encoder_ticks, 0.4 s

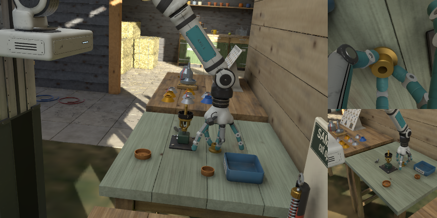R joints -11 74 67 0 39 -99, 686 117 28, 0 0 -100, -34 94 0, 27, tips 0 -21 147, 89 -29 145, 13 18 147, -13 17 146, -89 -29 145. Torso joints 860. Base. Camera 669 -966 483, -16 94 -30, 98 19 6
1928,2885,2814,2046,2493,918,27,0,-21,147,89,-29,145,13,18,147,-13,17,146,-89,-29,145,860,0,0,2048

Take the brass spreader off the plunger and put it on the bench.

1928,2853,2840,2047,2499,918,31,0,-23,147,89,-29,145,13,20,147,-14,19,146,-90,-29,145,860,0,0,2048
